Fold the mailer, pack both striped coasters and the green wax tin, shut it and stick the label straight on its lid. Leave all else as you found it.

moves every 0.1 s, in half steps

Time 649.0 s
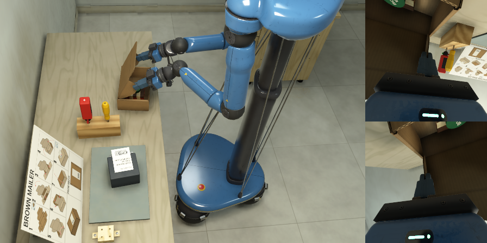C552 R464834604413548511484494402002e592801621 L463834554413548492512505401002e569802500

R512516499499504522500 L513520500503496521500
R511518501499502522500 L512520499503496521500
R511518501501500521500 L511520496501498521500
R512518503503498521500 L511520496499502522500
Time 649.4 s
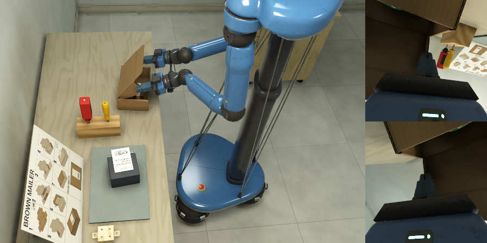C552 R468838603405529512484490402002e596800623 L467838555405529491512509401002e569801497

R512518503505496522500 L511520494496504522500
R509518504506496520500 L511520494496504522500
R508520506506496520500 L510522493496506522500
R507518503507496519500 L507520494495506520500
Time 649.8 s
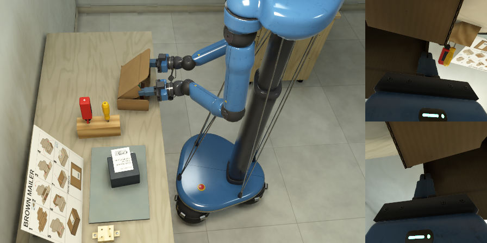C552 R470842604401512509490493401002e596800623 L469843554401512495506507400002e568801497

R504510502504496511500 L505512498497502512500
hold
hold
R500500500
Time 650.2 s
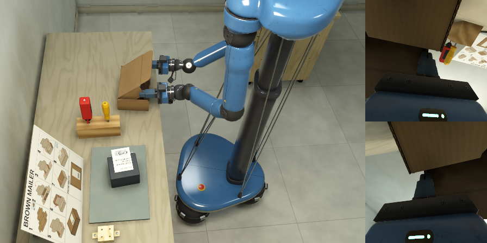C552 R471844604400507507493494400002e595801622 L470844554400507496504506400002e568802498

L500500500
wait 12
L500500500500500500518
hold
hold
hold
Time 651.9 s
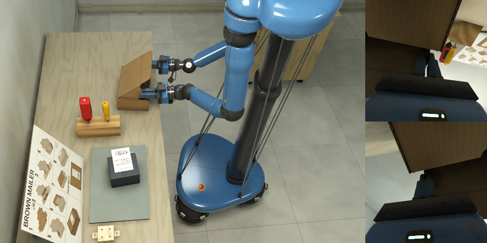C552 R471844604401508507493494400002e595800622 L470844554400507496504506400012e568802498

hold
hold
L508498502
L525498503502496501500
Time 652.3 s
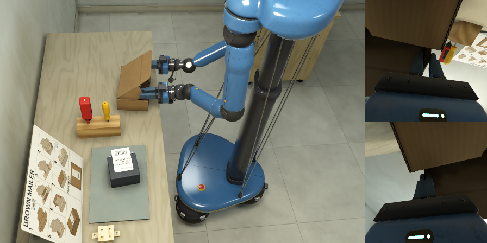C552 R471844604401508507493494400002e595800622 L471844554400507496505506400020e568801497

L539498505
L548496505500498500500
L544486496489496495522
L522468482472488485500
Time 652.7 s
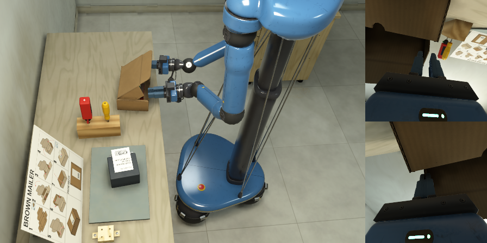C552 R471844604401508507493494400002e595800622 L480843554401508493507503400020e567801493

L504448469460484477500
L499434460458486472500
L500428458462490469500
L500426458465492466500
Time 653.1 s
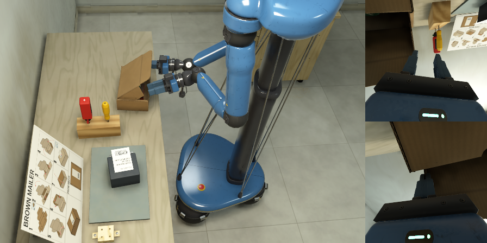C552 R471844604401508507493494400002e595800622 L480827545407527477514468406042e570799488

L495426469469498463500
L484426488471504462500
L471436515471512462500
L461454546469524463500
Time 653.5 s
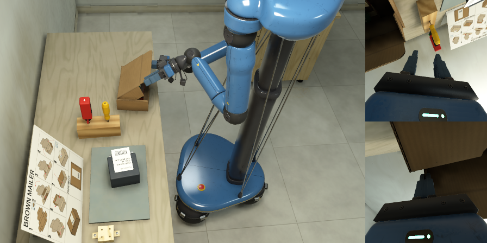C552 R471844604401508507493494400002e595800622 L477813543415545474499449414042e570801493

L463474569465536462500
L474490583461550460500
L486502591458560458500
L494510592457568460500
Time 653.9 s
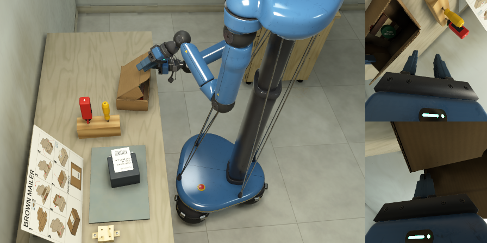C552 R471844604401508507492494400002e595800622 L471811564427567489448434447042e560803510

L499516586456572462500
L502524567455574464500
L507528541465562470500
L517528517483532483500
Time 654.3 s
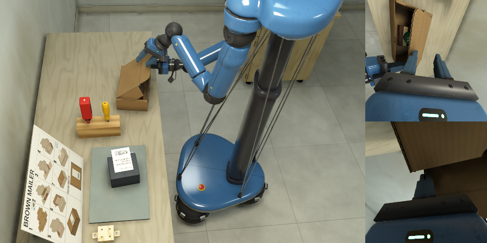C552 R471844604401508507492494400002e595800622 L472816576442582499418442498042e552802520

L522528504
L522532499
L516538499
L509542500500500500500
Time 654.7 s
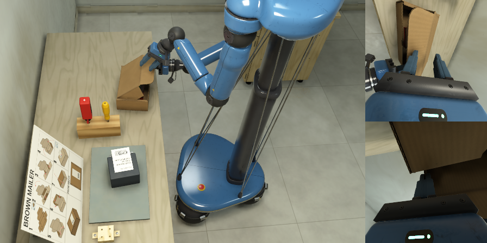C552 R471844604401507507492494400002e595801622 L476823576443582500418443499042e554802517

L500544500
L494542499
L489534499
L487528499
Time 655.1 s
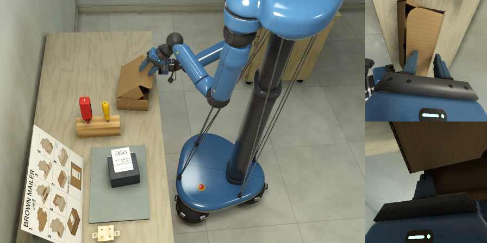C552 R471844604401507507492494400002e595801622 L474830577443582500418443500042e555802515

L489522499
hold
L501500498
L512482499
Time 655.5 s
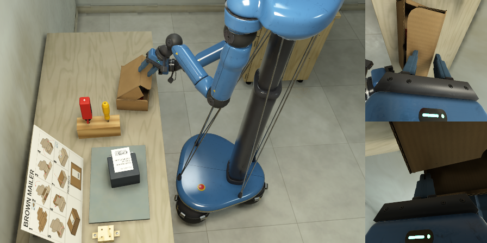C552 R471844604401507507492494400002e595801622 L474831577443582500418443500042e555802516

L516476499
L510486498
hold
L501500498
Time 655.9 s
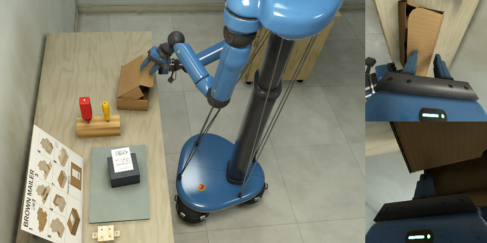C552 R471844604401507507492494400002e595801622 L476828577443582500418443500042e555802515

hold
R500498500500500500516
hold
hold
hold
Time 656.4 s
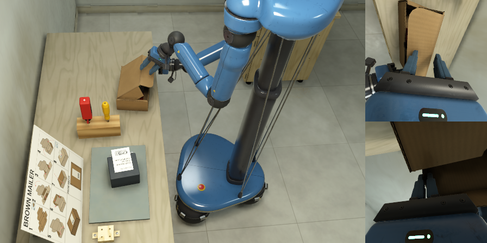C552 R471844604401508507492494400017e595800622 L476828576443582500418443499042e555802515

R501500498
hold
R506500501
R520498500
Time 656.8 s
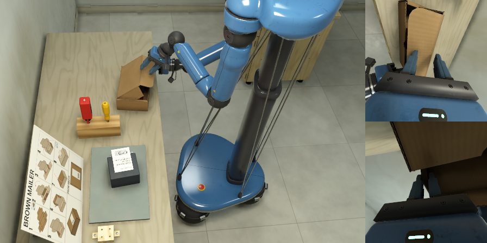C552 R471844604401507507492494400018e596800623 L476828576443582500418443499042e555802515

R536496499
R549496499
R537502520495510497482
R500512566485530489500
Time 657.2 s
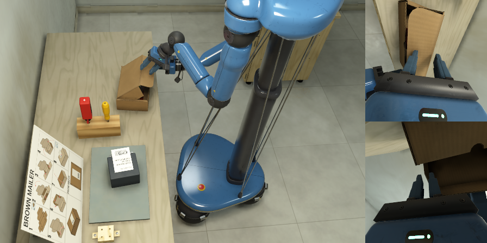C552 R480843606401509510489492401018e602798627 L476828576443582500418443499042e555802515

R468524602479546479500
R459534616477552474500
R456536612480548466500
R450530592492534461500
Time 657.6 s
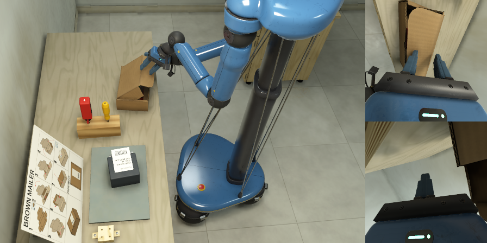C552 R472850630414531540453483413000e595801620 L476828576443582500418443499042e555802515

R443518566504514458500
R433504544517496459500
R428494526526482459500
R428486513534472456500
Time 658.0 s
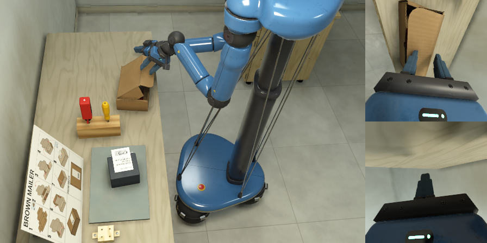C552 R458852640426550545452508413000e578803616 L476828576443582500418443499042e555802515

R426484503540462457500
R426484492543454456500
R429486478544448454500
R432490461543442452500
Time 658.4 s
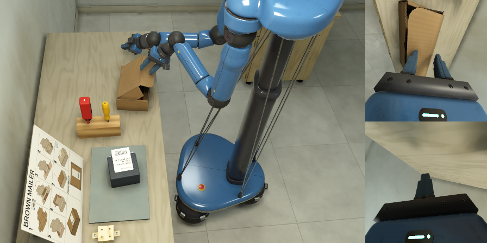C552 R441849639431561539492547412000e561801616 L476828576443582500418443499042e555802515

R437496446539436450500
R448506427531430448500
R463514405525426447500
R481518385515424450500
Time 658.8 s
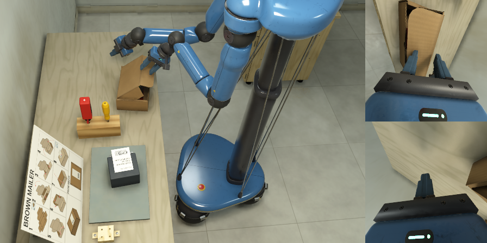C552 R430850623442579522554557438000e543796614 L476828576443582500418443499042e555802515

R499520369504424449500
R518518363496426452500
R531512369491432458500
R536506391489444466500
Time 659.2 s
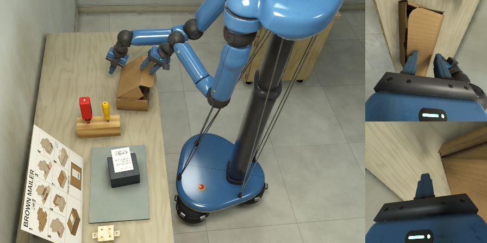C552 R433853593469595496593530480000e529789608 L476828576443582500418443499042e555802515

R534504423490460475500 L496504500
R533510462493480488500 L489514499500502500500
R526514492 L483524499500504500500
R514510502 L480528500
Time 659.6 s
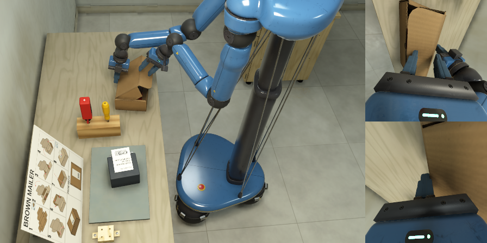C552 R439855583481597486598519497000e528788606 L474831576443582501418443501042e555802515

L480528500
L482530500
L485532499
L489532499
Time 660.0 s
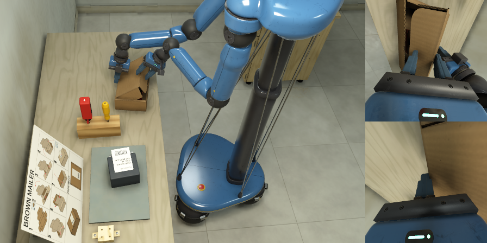C552 R439855583481597486598519497000e528788606 L471837576443582501418443501042e555802515

L494532499499500502500
L500530500
L504530500
L506532501
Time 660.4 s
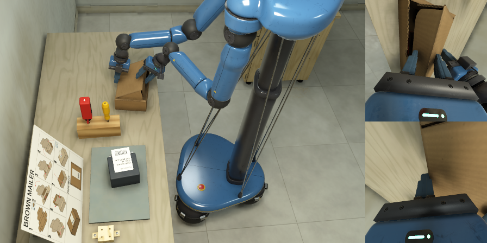C552 R439855583481597486598519497000e528788606 L471842576443582501418443501043e555802515

L509530500500500500509
L516518499
L522512499500500500517
L524514500
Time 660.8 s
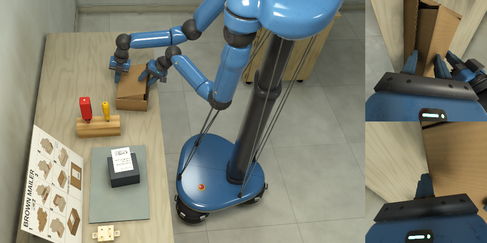C552 R440856583481597486598519497000e529788606 L474848576442582501418442502043e557803513

L522520499
L518528500
L513536501
L506536501
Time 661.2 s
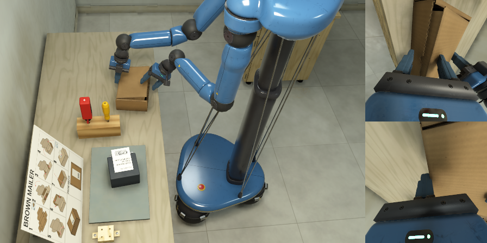C552 R440856583481597486598519497000e529788606 L478854576442582501418442501061e559803511

L502530501
L500522500
R500500500 L500514500
hold
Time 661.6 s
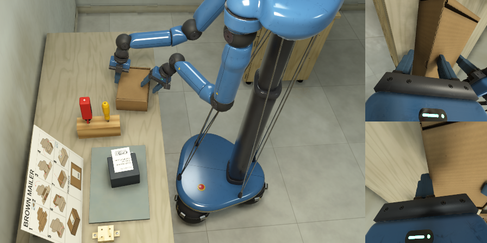C552 R440856583481597486598519497000e529788606 L478858576442581501419442501061e559803511

hold
hold
R493490501 L507492499
R488474501 L516476499
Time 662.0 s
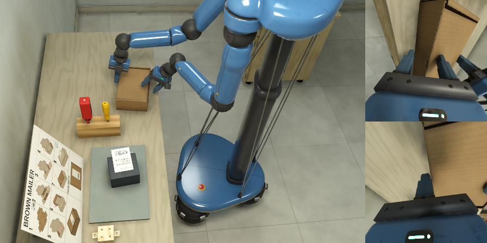C552 R439855583481597486598519497000e528788606 L479858576442581501419442501060e559803511

R493450510 L529452500501500498500
R503436521 L539440492500496500470
R520454534505500494500 L515450458496480505500
R537480548510500489500 L481466423491462509500
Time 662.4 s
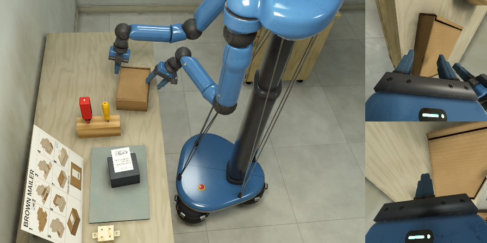C552 R441844589484598489599516497000e529789608 L483846570441580493420440494060e561803507

R547492560513502486500 L459470395488448512500
R551494566515502483500 L451470378484440515500
R545494559512502484500 L450476371483438517500
R537496548510502487500 L453482370483436517500
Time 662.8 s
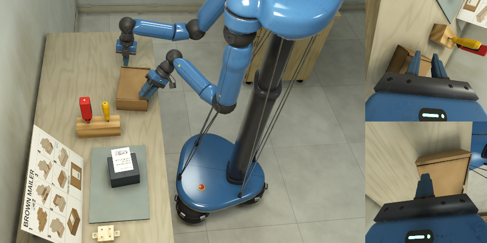C552 R452842602495600498600505497000e533792611 L473841543444572459435431468030e561803508

R523498526506500492500 L456488369483436517500
L457494370483438517500
L457500370483436517500
L457506374483436517500
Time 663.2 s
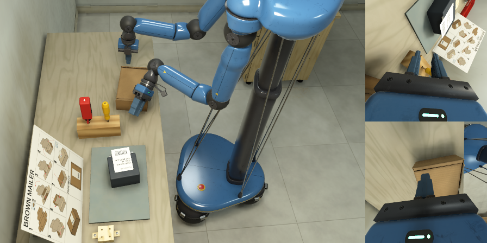C552 R454842604497600500600503497000e534792612 L464840514464559428465420452030e554802513

L460514378483438517500
L462518383484442515500
L470518400487450514500
L477514423490460511500
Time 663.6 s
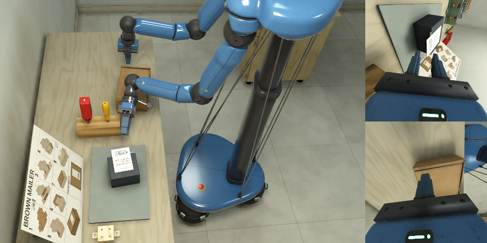C552 R453842604497600500600503497000e534792612 L456844491491548413494412452030e538800517

L487508456495476506500
hold
hold
L502498501
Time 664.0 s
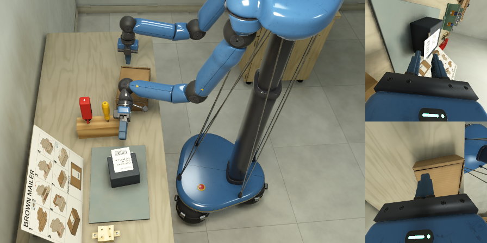C552 R453842604497600500600503497000e534792612 L455844487497547412498412453030e532798518

hold
hold
L498506486
L496512471
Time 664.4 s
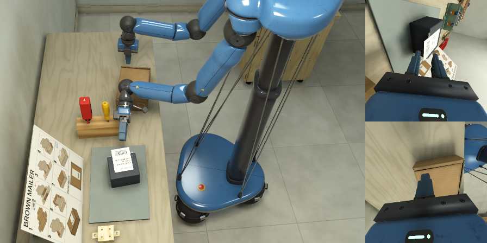C552 R453842604497600500600503497000e534792612 L455845485496547412498412453030e532798517

L497514468
L497514468500502500488
L498514471
L499514473
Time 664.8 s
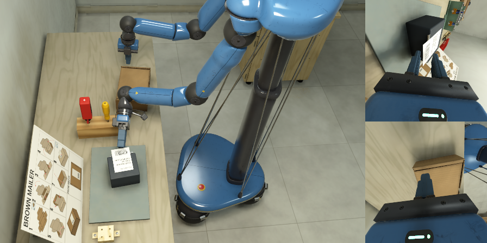C552 R453842604497600500600503497000e534792612 L454849478496547412498412453030e532798515

L499512479
L500506487500500500475
hold
L501500498
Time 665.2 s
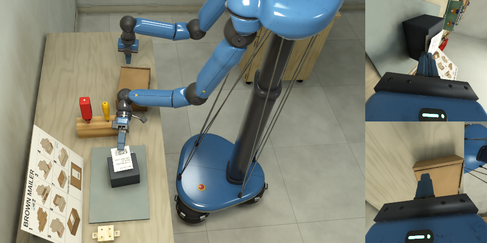C552 R454842604497600500600503497000e534792612 L454848476496545411499411455003e532798515

hold
L501514503
L499510506
L499500511
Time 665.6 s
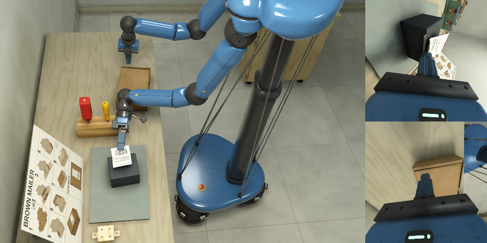C552 R454842604497600500600503497000e534792612 L454847475496544410499410456000e531798515

L498486519
L495468524
L494452526
L496446527
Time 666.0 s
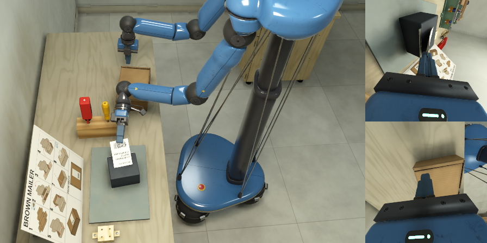C552 R453842604497600500600503497000e534792612 L453841480496546412498411454000e532798515

L498444528
L502446528500502500500
L522456539500516500500
L543468553499532502500
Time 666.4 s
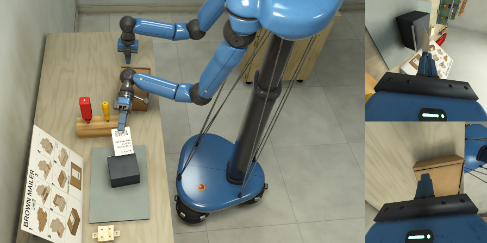C552 R453842604497600500600503497000e534792612 L456829489488547413494412453000e537799516

L560470566496542503500
L565468573496548505500
L568468576496548505500
L565468577496548503500
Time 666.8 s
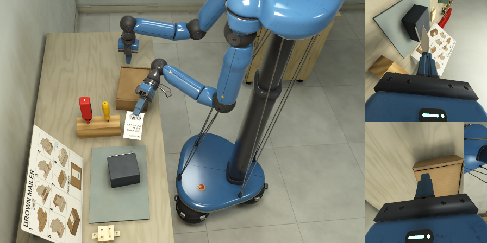C552 R454842604497600500600503497000e534792612 L470822506456544422481410460000e560803509

L561472582498550504500
L557476586498550504500
L545482596496548503500
L536488607496548503500
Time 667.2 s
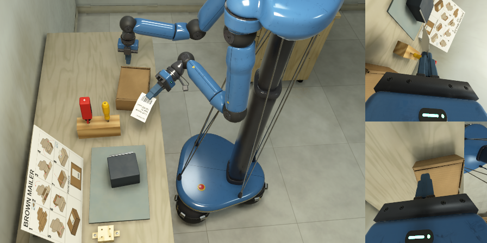C552 R453842604497600500600503497000e534792612 L482817526429542443470409471000e570801496

L525494616498550504500
L517500619498550504500
L510508620496550505500
L499514621498550504500
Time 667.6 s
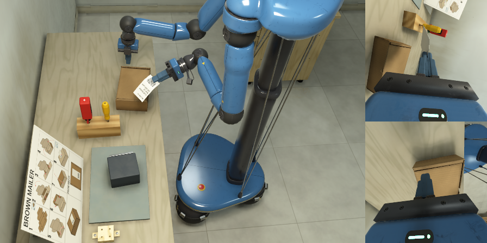C552 R453842604497600500600503497000e534792612 L485817549413538468465408484000e566801493

L476528612498550504500
L454540602498552504500
L441548594498552504500
L438550586498550504500
